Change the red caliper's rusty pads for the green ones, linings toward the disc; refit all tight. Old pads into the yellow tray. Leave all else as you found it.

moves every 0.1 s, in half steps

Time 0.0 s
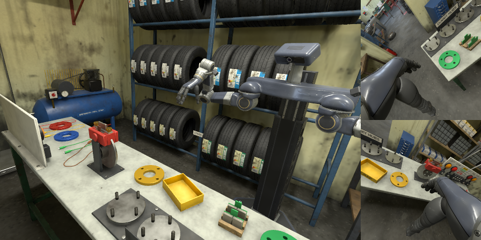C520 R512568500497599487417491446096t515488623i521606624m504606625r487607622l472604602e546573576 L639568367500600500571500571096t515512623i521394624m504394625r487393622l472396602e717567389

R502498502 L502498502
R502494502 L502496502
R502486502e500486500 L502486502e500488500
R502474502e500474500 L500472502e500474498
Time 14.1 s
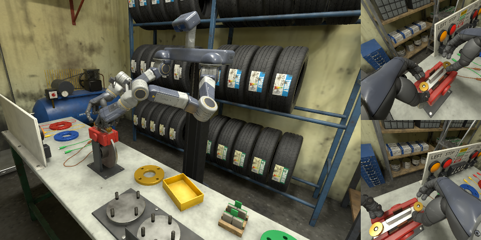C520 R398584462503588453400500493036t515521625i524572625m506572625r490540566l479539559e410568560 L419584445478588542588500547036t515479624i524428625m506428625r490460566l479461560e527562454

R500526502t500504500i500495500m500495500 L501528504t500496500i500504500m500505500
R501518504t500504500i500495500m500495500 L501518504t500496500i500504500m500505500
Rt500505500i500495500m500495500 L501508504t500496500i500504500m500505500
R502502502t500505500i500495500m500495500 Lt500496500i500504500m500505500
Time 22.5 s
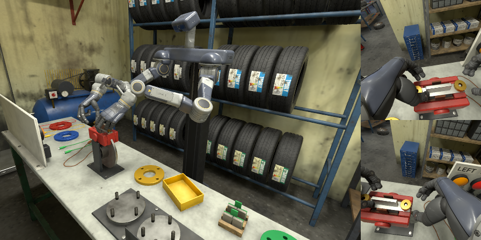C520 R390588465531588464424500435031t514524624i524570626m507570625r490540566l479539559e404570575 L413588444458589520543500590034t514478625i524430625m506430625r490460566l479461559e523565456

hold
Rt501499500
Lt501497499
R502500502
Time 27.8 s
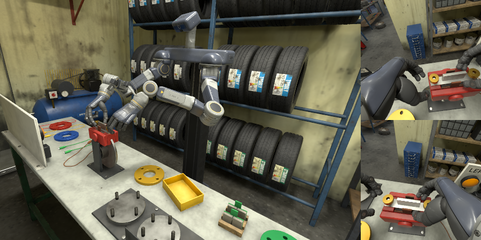C520 R402587457530588464424500435032t515523624i524570625m507571625r490540566l479539559e405570569 L427588441458588520543500590031t515477624i524430625m506431625r490460566l479461559e535568455

R451498500m500499500 L460498480i500501500
R454502526i500501500 L447502509
R460502541 L449498525
R470498548t497505499 L461496531
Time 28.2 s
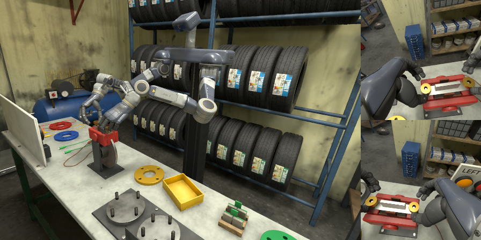C520 R393588461531588464424501435037t517518625i524570625m507570625r490540566l479539559e404569572 L418588442458589520543500590036t508482624i524430625m506430625r490460566l479461559e527565455

R500498547t497507499 L477500545t508494500e478498504
R529500540t499502500 L505500550t506494500
R542500507 L535498524t501498500
R546498474e503492473 L555498491t499500500
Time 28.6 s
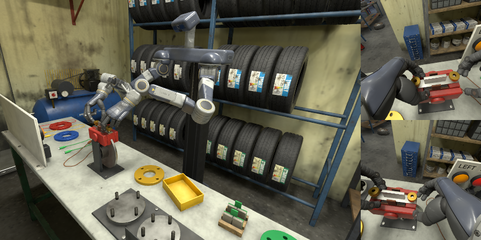C520 R397588467531588464423500436033t514524624i524572625m507570625r490540566l479539559e405573577 L418588450458588520543501590035t516476624i524430625m508422627r490460566l479461559e526566456

R545498456e503484461 L562500473
R546500451e507486456 L558500474t499501500m499510497
R515498459i499494500e503482461 L527500467
R471498473i500498500m499495499 L489498459i499503500m500501500
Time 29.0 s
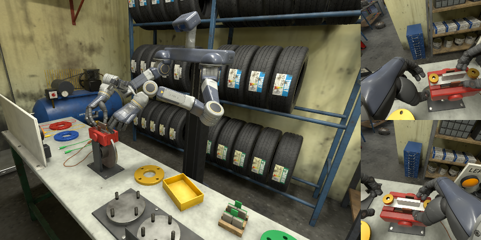C520 R401587458531588465424500435032t514524624i524570625m507571625r490540566l479539559e405569569 L427588442457588520543500590031t515477624i524430625m506431624r490460566l479461559e535568455

R451498498i499500500m500499500 L460498479m500499501
R459500523i500501500 L451502508i500499500
R489502530 L472500527i500499500m500499500e476492500
R514502524 L498498533
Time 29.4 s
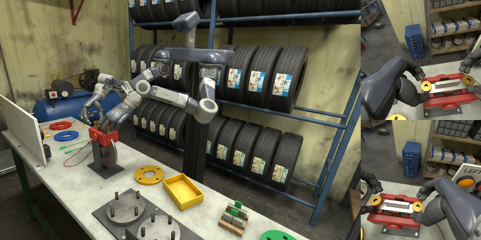C520 R396588461531588464424500435034t515521625i524570625m507570625r490540566l479539559e405569571 L419588443458589520543500590034t514478625i524430625m506430625r490460566l479461559e529565455

R518500511t499505499 L504500522t502497500
Rt500501500
hold
hold
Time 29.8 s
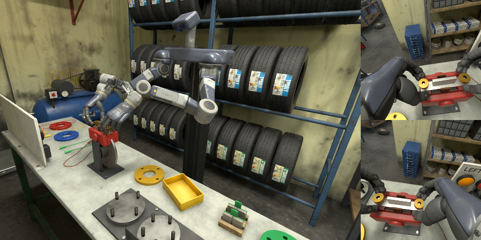C520 R397588462531588464424500435032t515523625i524570625m507570625r490540566l479539559e405570572 L419588445458588520543500590032t515477625i523429625m506430625r490460566l479461559e529566455

Rt500504500i500496500m500496500 Lt500495500i500504500m500504500
Rt500506500i500495500m500495500 Li500505500m500505500
Ri500495500m500495500 Lt500495500i500505500m500505500
Rt500505500i500495500m500495500 Lt500495500i500505500m500505500
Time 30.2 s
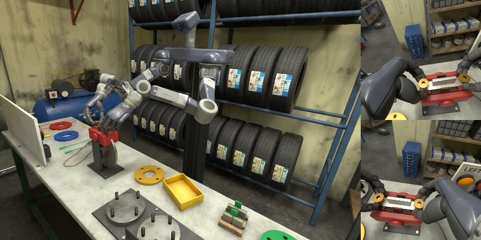C520 R397588462531588464424500435023t515528625i524565625m507566626r490540566l479539559e405570572 L419588445458588520543500590022t515472625i524434626m506435625r490460566l479461559e529566455

Rt500500499i500495500m500499500 Lt500495500i500506500m500505500
Ri500494500 Lt500501500i500501500m500505500
Rt501506498i500498499m500497498 Lt500495498i500503499m500501499
Rt501512498i499497499m499494498r500500497l500500498 Lt501489497i499505498m500503498r500500498l500500498
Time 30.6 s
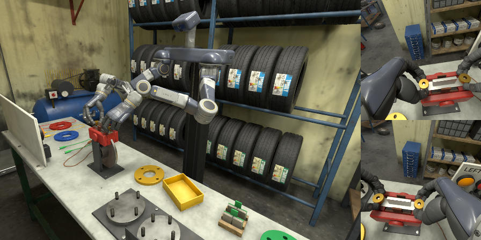C520 R397588462531588464424500435021t515528624i524563626m507565625r490540566l479539559e405570572 L419588445458588520543500590020t515472625i524436626m506437625r490460566l479461559e529566455

R503496504t501512498i499497498l501500497 L503496504t501485496i499506498m500504498r500500497
R502494502r500500497 L502494502t501489497m500504498l501500497
R500492502i499495498r500500497l501501498 L502492502r500500497
R502492502r500500497l500500498 L502492502r500500497l501499498
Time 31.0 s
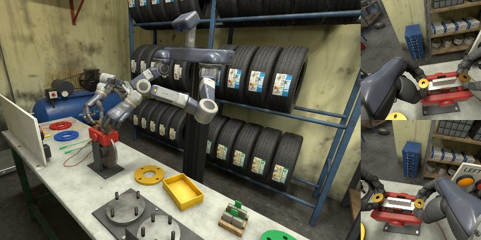C520 R397587462531588464424500435019t515530624i524563625m506565625r490540562l479540556e405570572 L420587445458588520543500590019t515470624i524436626m507437625r490460563l479461556e529566455

R502490502l500500498 L500490502t501489497r500500497l500500498
R500488502r500500497l500500498 L500488502r500500497l500500498
R499480504 L504480499t502488497i499507498m499505498r500500497l500500498
R495476509498498502500r500501497l500501498 L510470496496502501500l500499498
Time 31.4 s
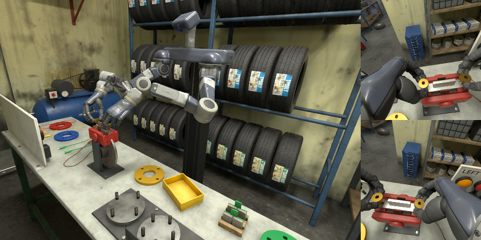C520 R397584462531588464424500435019t515530624i524563625m506565625r491540559l479540554e404569571 L420584445458589520543500590019t515470624i524436625m506437625r490460559l479460554e528564454

R477488530497490509500 L530460483486502498500r500499498l500499498
R458510552498484514500l500501498e488510551 L551454469475500494500l500499498e536474484
R455536558498482523500r499501499e497526563 L560456461468502493500t501487497r500499498e546472484
R465560555497482527500l500501499e513542565 L564458459464504494500r499499499l500499499e553478489
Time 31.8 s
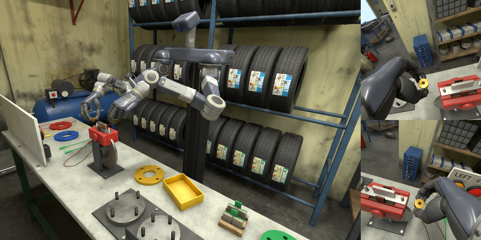C520 R388589472522591466433489427019t515530624i524563625m506565625r490541557l478541552e403572581 L431575436462592502545517588019t515470624i524436625m506437625r490459557l478459551e536560451

R478578546496486523500t500509497r499501499e524548557 L569460454468506493500t501487496i499508498e559480492
R486588539496490515500e530546548 L576458448472506493500e566478497
R495596529499494506500r500502499e532542535 L580458446472506491500t502486496m500505498r500498499e569478500
R500598522502496500500t500510498m500494498e530536521 L580458446472504491500m500506498e568478505
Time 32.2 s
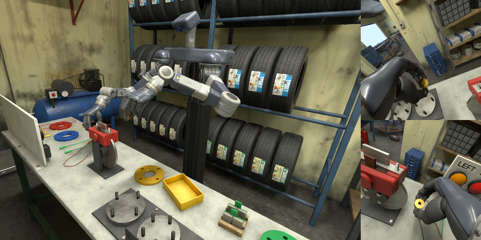C520 R385609480516593466440482422019t515530624i524563625m506564625r490543556l478542551e409582593 L448566424467593482550533580019t515470624i524436626m506437625r490458556l478458551e551555451

R503600518504496489500e524526508 L571464453472502489500e560480506
R506600513504498477500m500495498e518516497 L561472463472502489500e550482508
R508598509505500473500e512512488 L544480474478502492500
R509592507506502475500e509508480 L528488485485502494500
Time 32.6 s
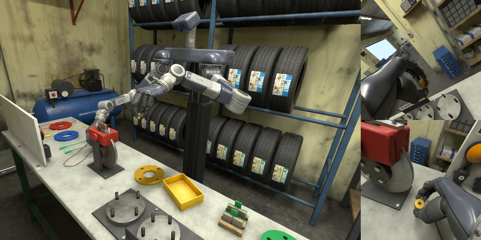C520 R387632482532590470439495421019t515530624i524563625m506564625r490543556l478542551e414587593 L460560415473590466554543572018t515470624i524436626m506437625r490457556l478458551e563551453

R509572505503502483500t500512497i499495499m500494498 L513494494
R507550503501500492500t501513496i499494498m500493497
R503534504t501514496
R502520502
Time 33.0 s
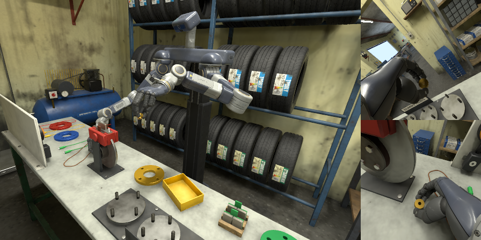C520 R388643483538588471438500421019t515530624i523563625m506564625r490543556l478542551e416588590 L461560414474590464555544571018t515470624i524436626m506437625r490457556l478458551e564551453

R500508502
Rt500512496i499495499m500495498
Rt500513496m500494498
R500502502t501514496i499494499
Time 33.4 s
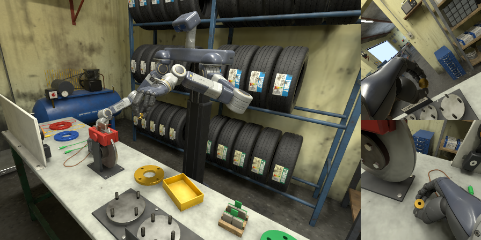C520 R388643482537588470438500421019t515530624i523563625m506564624r490543556l478542551e416589590 L461560414474590464554544571018t515470624i524436626m506437625r490457556l478458551e564551453

R500502502502500500500 L500498502
hold
hold
L498498502
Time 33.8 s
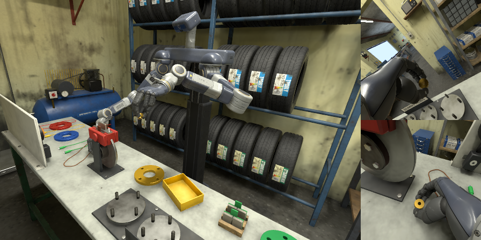C520 R388643482537588471438500421019t515530624i523563625m506564624r490543556l478542551e416588590 L461560414474590464554544571018t515470624i524436626m506437625r490457556l478458551e564551453

hold
hold
hold
R500498502500500500500
hold
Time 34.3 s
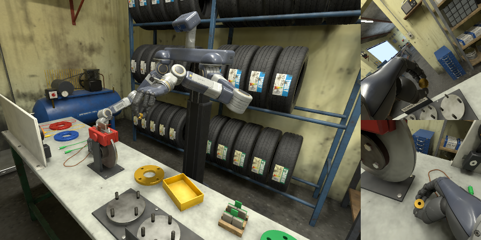C520 R388643482537588471438500421019t515530624i523563625m506564625r490543556l478542551e416588590 L461560414474590464554544571018t515470624i524436626m506437625r490457556l478458551e564551453

Lt501486496i498509497m500505498
hold
hold
hold
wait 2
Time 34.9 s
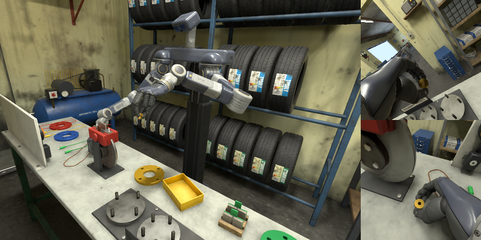C520 R388643482537588471438500421019t515530624i523563625m506564625r490543556l478542551e416588590 L461560414474590464554544571018t515470624i523436625m506437625r490457556l478458551e564551453

R502500502t500510497i499496498m500496499
R502502502500498500500t500503500i500499500m500499500
Rt500499500i500501500m500501500
R502500502500502500500t500498500i500502500m500503500
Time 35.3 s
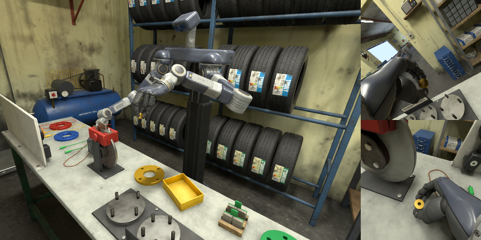C520 R388643482537588471439500421021t515527625i523564625m506564624r490543556l478542551e416588589 L461560415474590464554544571018t515470624i523436625m506437625r490457556l478458551e564551453

R502488502t500497499i500504500m500504500
R503470504m500504500
R503444506499502508500t500498500i500504500m500501500r500499501l500500501
R508428509501504518500m500501500r500498504l501498503
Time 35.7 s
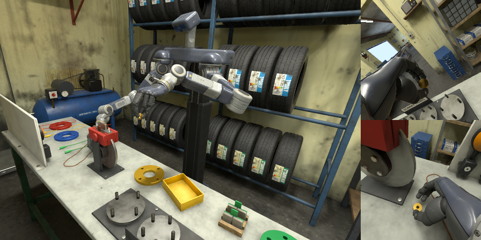C520 R388635483533590470437497422028t514525624i523568625m506568624r490543556l478542552e416588592 L461560414474590464554544571018t515470624i523436625m506437625r490457556l478458551e564551453

R517430513500508526500m500501501r500499503l500499503
R519438515497510531500r500498506l501498505
R521444515496510533500r500499504l500499503e526520520
R520448513494512534500r500500504
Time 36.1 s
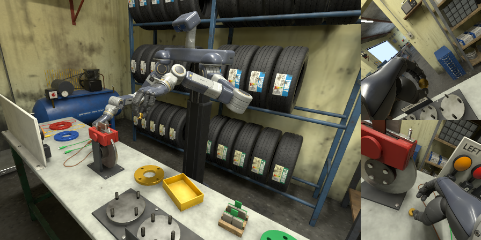C520 R392621486508594467434480428029t514525624i523569625m506569625r490541562l478539556e420592598 L461560414474590464554544571018t515470624i523436625m506437625r490457556l478458551e564551453

R521448515492512534500r500500502l500500502 L500498502
R523442514492512534500r500500502l501499502
R531430513491512530500r500500502l501500502
R536416510492508524500r500500502l501500502e519512495
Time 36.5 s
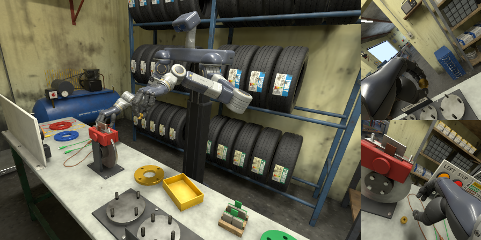C520 R397607488483590460435460436029t514525624i523569625m506569625r490541565l479539559e431599599 L461560414474590464554544571018t515470624i523436625m506437625r490457556l478458551e564551453

R538408499494504513500l500500501e480490477
R538408483e447470452
R532416460507498495500
R527426443516494489500
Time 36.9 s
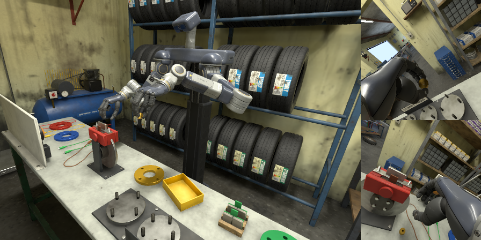C520 R404587482482591462435460435029t514525624i523569625m506569625r490541566l478539559e421593589 L461560415474590464554544571018t515470624i523436625m506437625r490457556l478458551e564551453

R521440433522492486500
R515456434528492483500
R509466436530492483500
R505472434530492485500
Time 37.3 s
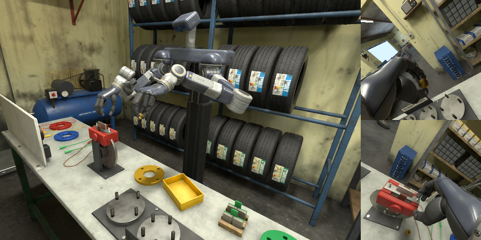C520 R408579467496598482436484425029t514525624i523569625m506569625r490541566l478539559e410574565 L461560414474590464554544571018t515470624i523436625m506437625r490457556l478458551e564551453

R502480429531492489500
R502486427527492493500
R501498445516496497500
R499510472506500501500
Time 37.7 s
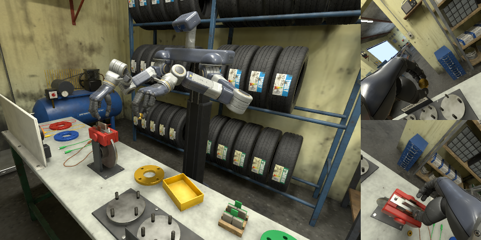C520 R409577453501600500439501421029t514525624i523569625m506569625r490541566l479539559e414558547 L461560414474590464554544571018t515470624i523436625m506437625r490457556l478458551e564551453

R497510492
hold
hold
hold
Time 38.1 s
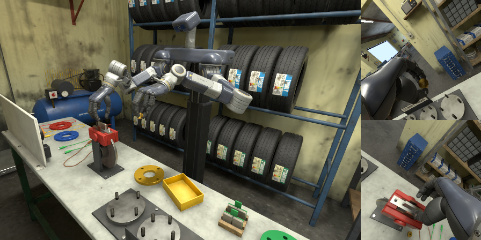C520 R408578453501600500438500421029t514525624i523569625m506569625r490541566l479539559e415558546 L461560415474590464554544571018t515470624i523436625m506437625r490457556l478458551e564551453

hold
hold
R499498504
R497498505
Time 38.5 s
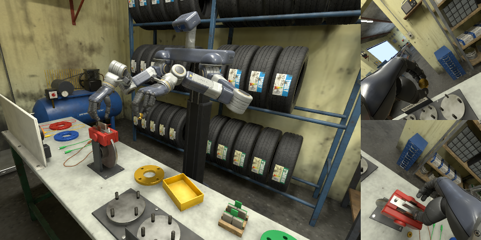C520 R408578453501600500438500421029t514525624i523569625m506569625r490541566l479539559e415558546 L461560414474590464554544571018t515470624i523436625m506437625r490457556l478458551e564551453

hold
hold
hold
R499506504500498500500t501505500i500496500m500495500e496498503
R499516504e497502505
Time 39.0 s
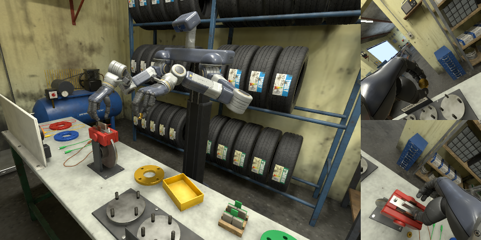C520 R408578453501600500439500421028t515526624i523568625m506568625r490541566l479539559e414558546 L461560414474590464554544571018t515470624i523436625m506437625r490457556l478458551e564551453

R499524504500500502500t500505500i500495500m500495500
R499528504500500502500t500504500i500495500m500495500
R499522504t500504500i500495500m500495500
R501514504t500504500i500495500m500495500
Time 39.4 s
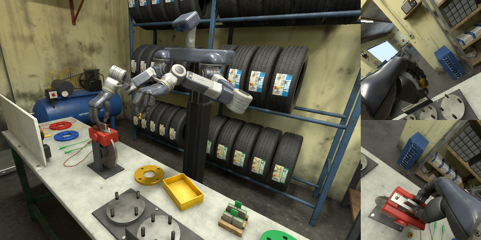C520 R407584453500600500439500421015t515532624i523562625m506561626r490541566l479539559e414560548 L461560414474590464554544571018t515470624i523436625m506437625r490457556l478458551e564551453

R501508504t500504500i500495500m500495500
Rt500504500i500495500m500495500
Rt500504500i500495500m500494500
Rt500501500i500495500m500494500
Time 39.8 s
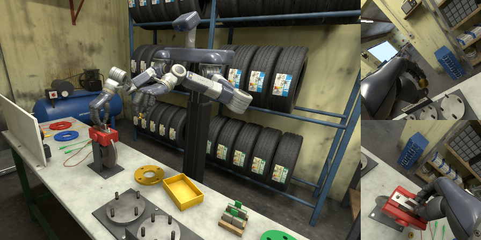C520 R407585453500600500439500421006t515535625i524556626m506556626r490541566l478539559e414561548 L461560414474590464554544571018t515470624i523436625m506437625r490457556l478458551e564551453

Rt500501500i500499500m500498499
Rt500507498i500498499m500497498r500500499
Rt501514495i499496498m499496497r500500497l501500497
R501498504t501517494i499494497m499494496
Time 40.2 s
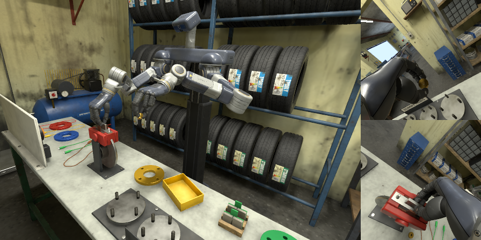C520 R407585453500600500439500421004t515536625i524555625m506555626r490541565l479539559e414561548 L461560414474590464554544571018t515470624i523436625m506437625r490457556l478458551e564551453

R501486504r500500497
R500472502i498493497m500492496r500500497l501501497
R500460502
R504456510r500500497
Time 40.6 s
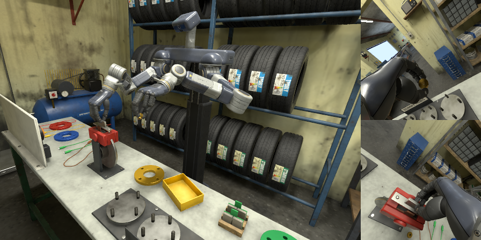C520 R407580453500600500439500421003t515537624i523555625m507555625r490541561l479540555e414559547 L461560414474590464554544571018t515470624i523436625m506437625r490457556l478458551e564551453

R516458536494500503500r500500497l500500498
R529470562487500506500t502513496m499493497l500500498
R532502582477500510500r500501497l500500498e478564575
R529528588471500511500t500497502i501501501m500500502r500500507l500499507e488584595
